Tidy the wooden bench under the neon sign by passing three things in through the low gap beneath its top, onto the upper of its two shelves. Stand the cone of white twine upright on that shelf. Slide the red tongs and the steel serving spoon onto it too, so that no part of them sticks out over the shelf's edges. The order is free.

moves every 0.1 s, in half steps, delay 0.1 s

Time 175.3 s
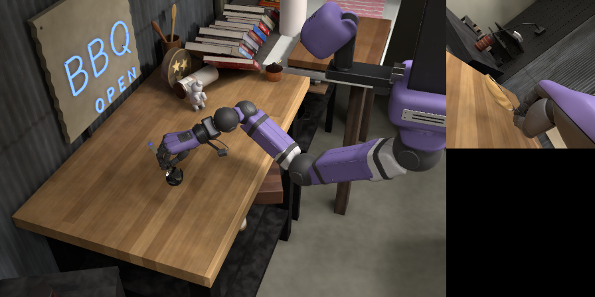C539 R447741527444583496427448456000t515542621i520551620m503550622r488548619l472550606e554747523

hold
hold
R501500498
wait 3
R515500499499502504500
R535502497499504508500
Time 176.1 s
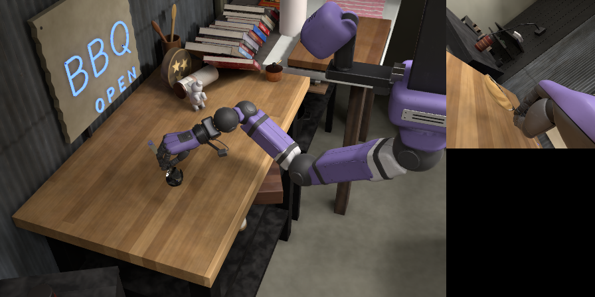C539 R447741526444583496427448456000t515542621i520551620m503550622r488548619l472550606e555748523

R563508495499506516500
R582510494499510521500
R602510492500512525500
R613508489499514527500t501516493
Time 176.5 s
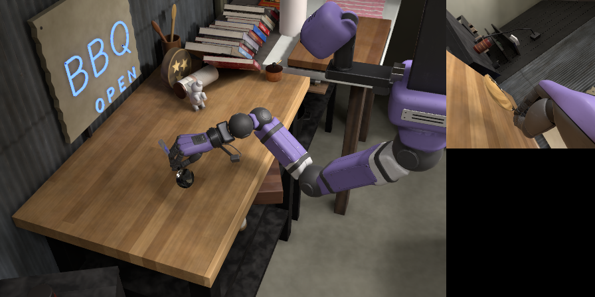C539 R461742526434575499431440460000t515542621i520551620m503550622r488548619l472550606e569763517

R616510488499512527500
R616510488500514525500
R614510487498514525500
R614510485498514525500
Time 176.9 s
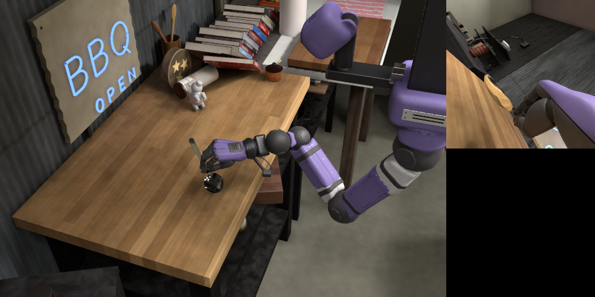C539 R484744524422562507440428466000t515542621i520551620m503550622r488548619l472550606e592778502

R614514485501514523500
R613518485503516522500
R609526483504518518500
R606532480503520516500
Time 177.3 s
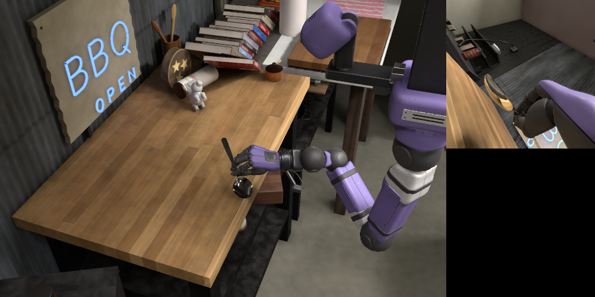C539 R507746521414549516449419472000t515542621i520551620m503550622r488548619l472550606e612784479

R603540475504522514500
R597550467504524512500
R585562461503524509500
R568576459498524506500
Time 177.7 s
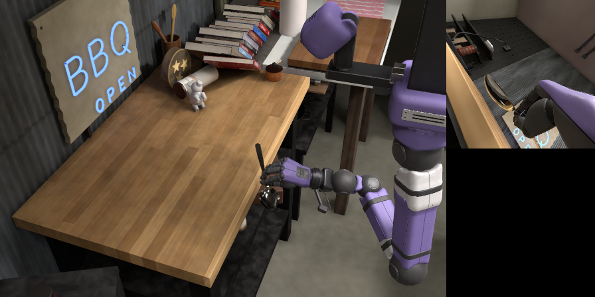C539 R528754516414540531452415477000t515542621i520551620m503550622r488548619l472550606e619778445

R544590462492518499500
R523600463487510496500
R503606465485500493500
R492606466484492492500t500515493m501494497
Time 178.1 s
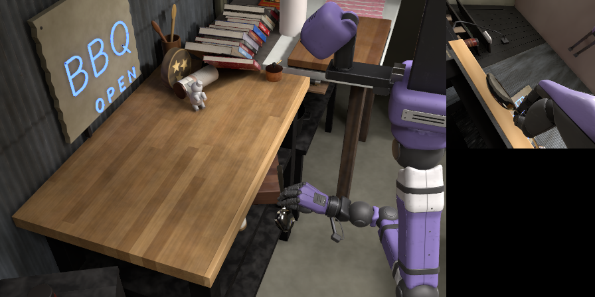C539 R536773509417542538450414487000t515543621i520550620m503550622r488548619l472550606e613770428

R480604466484484491500
R468600468486480491500
R454590472490476492500
R444578477494474494500
